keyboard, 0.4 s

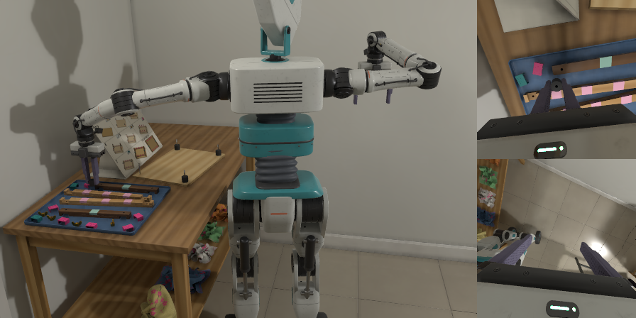R 555 546 1974, 0 100 0, 100 0 0, 128. L -630 810 1798, -1 100 0, 97 1 -23, 27. Base. Camera 1623, -1 38 93, 100 3 0

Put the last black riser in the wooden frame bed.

L> d41 r30 w40 q13 x27
